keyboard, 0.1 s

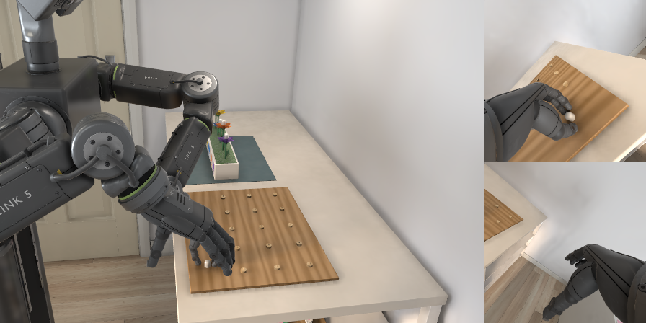R -57 375 480, 0 100 0, 100 0 8, 81, tips 13 -10 103, 18 89 104, 3 90 105, -11 90 102, -24 88 86. L -56 641 818, 0 100 0, -100 0 -10, 23, tips 12 -21 104, 20 -57 105, 5 -57 105, -8 -33 56, -18 -33 50. Base. Camera 661, 2 42 91, 100 -4 0

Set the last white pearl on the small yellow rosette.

L> x4 thumb 0 -3 0 index 0 1 0 middle 0 3 0
